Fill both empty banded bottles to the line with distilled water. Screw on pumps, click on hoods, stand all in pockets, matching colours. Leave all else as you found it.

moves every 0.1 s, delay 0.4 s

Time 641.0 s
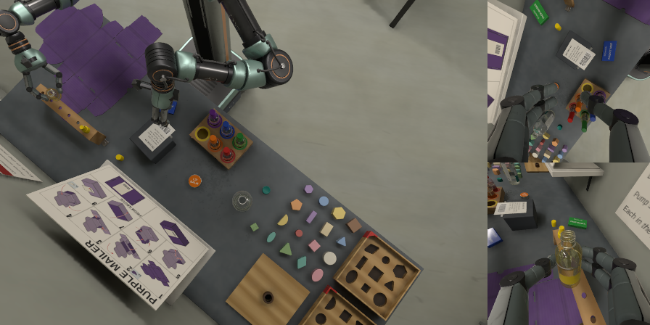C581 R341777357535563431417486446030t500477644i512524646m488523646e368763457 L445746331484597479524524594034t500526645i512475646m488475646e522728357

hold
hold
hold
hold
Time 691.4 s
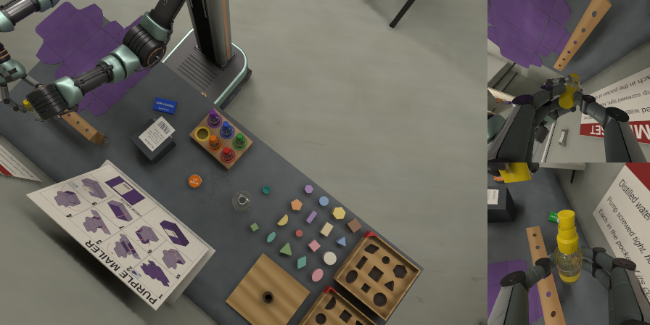C581 R328770339522572434420475446030t500476645i512523646m488524646e360746442 L350749334446580528477518404010t500514645i512488646m488486646e431734373

hold
hold
hold
B497502500
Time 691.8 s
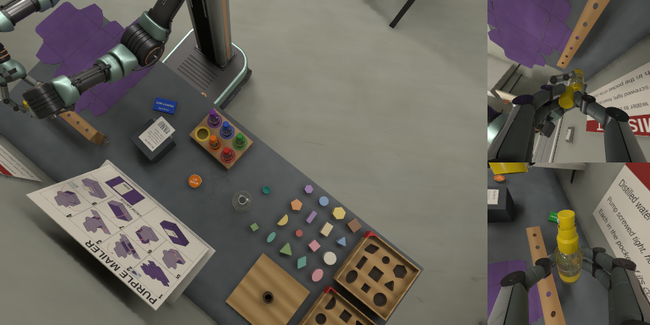C581 R328770339522572434420475446030t500476645i512523646m488524646e360746442 L350747335446579529473517405010t500514645i512488646m488486646e430733373

B490506500
L502498501 B480512500
B471518500
B461524501
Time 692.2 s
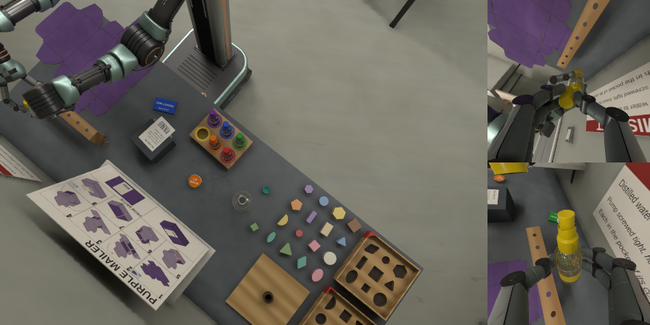C581 R328770339522572434420475446030t500476645i512523646m488524646e360746442 L350747335446579529473517405010t500514645i512488646m488486646e430733373

R507496502 B453529501
B446533501
B444535501
B442536501
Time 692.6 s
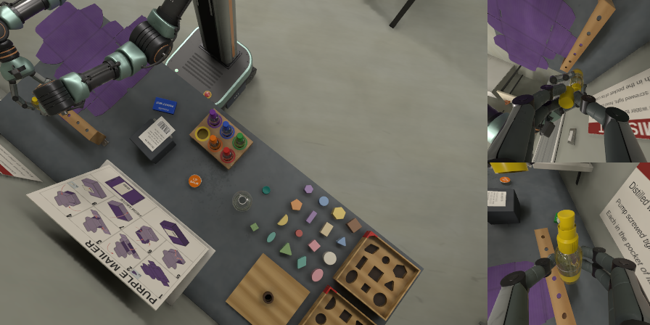C581 R340770343522572434420475446030t500476645i512523646m488524646e372746447 L361748339446579529473517405010t500514645i512488646m488486646e442733377

B441537501
B441536501
B445534501
B449531501
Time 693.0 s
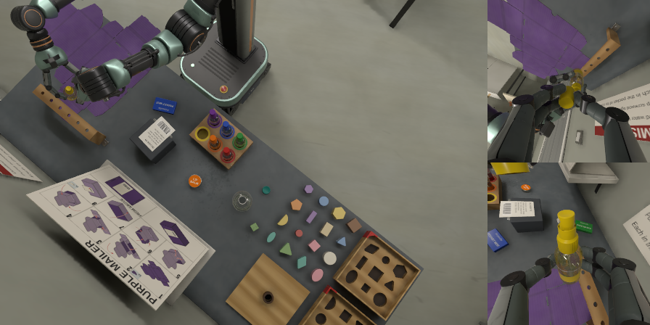C581 R367769352522572434420475446030t500476645i512523646m488524646e397746456 L388747348446579529473517405010t500514645i512488646m488486646e468733386

B455528500
B463523500
B472518500
B482511501
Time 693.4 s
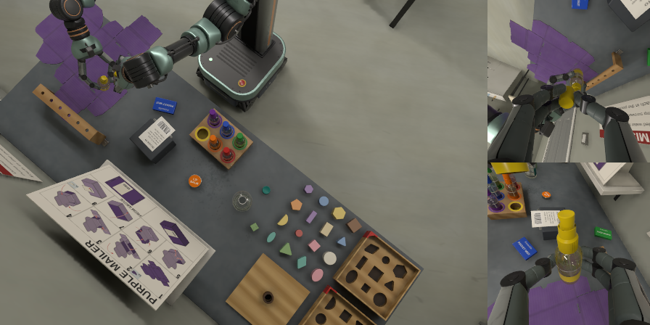C581 R393769361522572434420475446030t500476645i512523646m488524646e423746465 L414747357446579529474517405010t500514645i512488646m488486646e493733396

B491505500
hold
Lt500474486m500527485
hold
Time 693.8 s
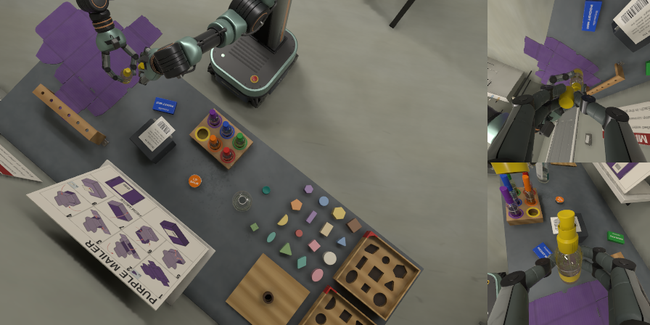C581 R407769366522572434420475446030t500476645i512523646m488524646e436746469 L428747362445579529474517405010t500514645i512488646m488486646e507733400

hold
R504497502500500500500
hold
hold
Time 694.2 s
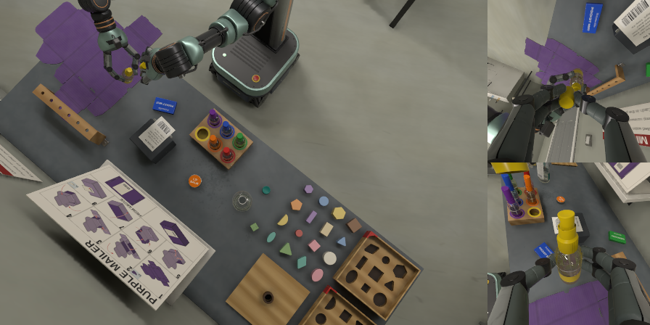C581 R406770366522572434420475446030t500476645i512523646m488524646e437746470 L427748362446579529474517405010t500514645i512488646m488486646e507733401

hold
hold
hold
hold
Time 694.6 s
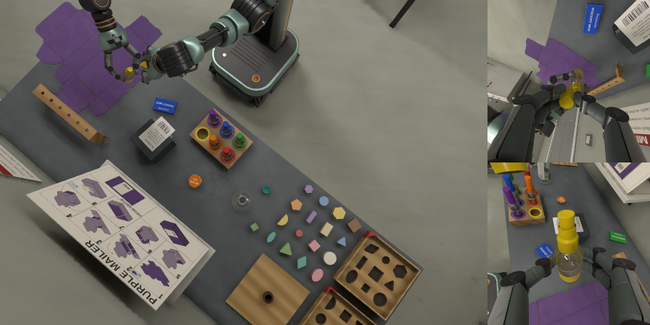C581 R407770367522572434420475445030t500476645i512523646m488524646e437746470 L428747363446579529474517405010t500514645i512488646m488486646e508733401

hold
hold
hold
R497501502 L497496499
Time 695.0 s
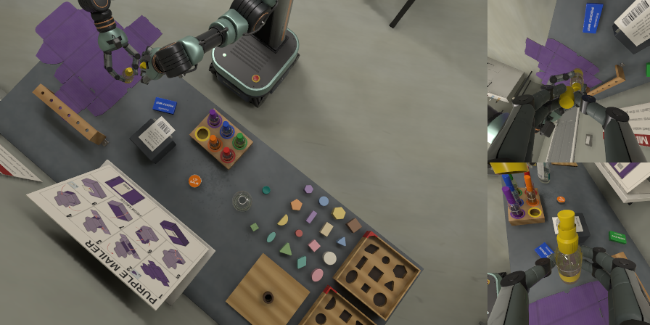C581 R406770366523572434420475446030t500476645i512523646m488524646e437746470 L428747363446579529474517405010t500514645i512488646m488486646e508733401

R494503504500500499500 L492493498
R495503504 L483494498501500500500
R499501502500499500500 L477499499501499500500
R504497500500499501500 L479502500
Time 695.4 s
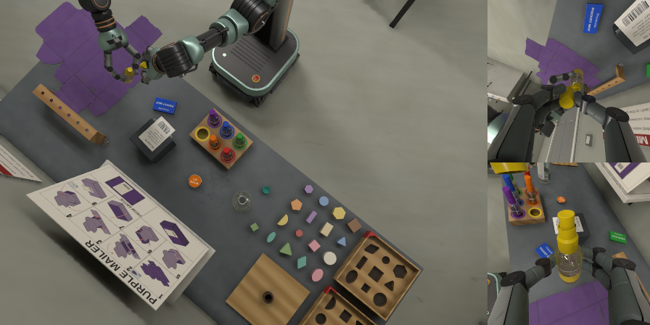C581 R406770367523572434420475446030t500476645i512523646m488524646e437746470 L427747362446579529474517405010t500514645i512488646m488486646e507732401

R507494499 L486503501
R507494499 L495502502
L500500502
hold
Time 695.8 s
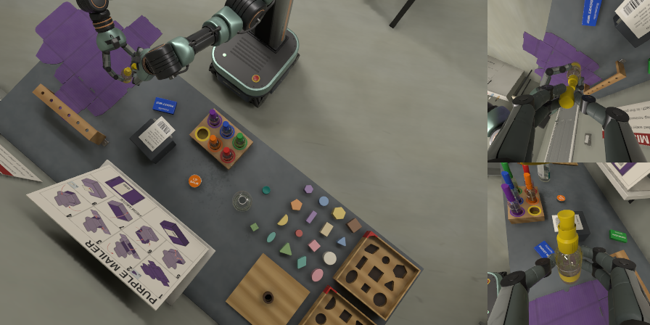C581 R405771367523572434420476445030t500476645i512523646m488524646e435746471 L420746361446579530474518405010t500514645i512488646m488486646e504727399

hold
hold
hold
hold
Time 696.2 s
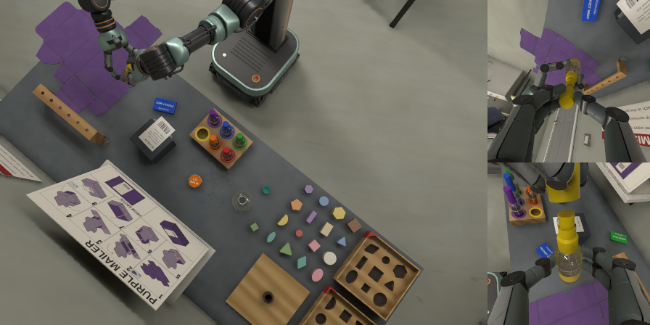C581 R407770367523572435420475445030t500476645i512523646m488524646e437746470 L418747361446579529475518405010t500514645i512488646m488486646e502724400

hold
R501499502
hold
hold
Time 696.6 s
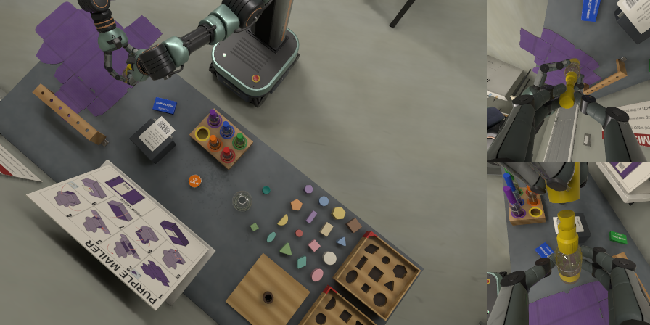C581 R407770366523572435420475445030t500476645i512523646m488524646e437746470 L417747361446579529475518405010t500514645i512488646m488486646e502724400

hold
hold
hold
hold
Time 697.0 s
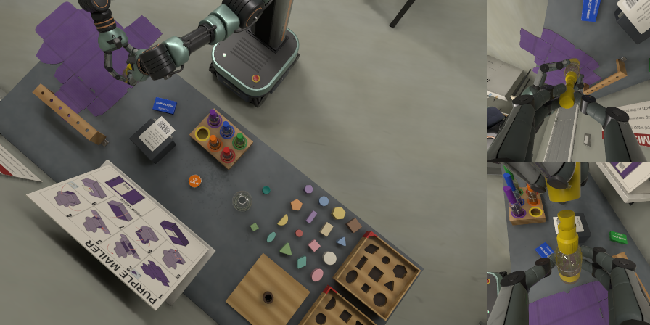C581 R407770367523572435420475445030t500476645i512523646m488524646e437746470 L417747361446579529475518405010t500514645i512488646m488486646e502724400

hold
hold
hold
hold
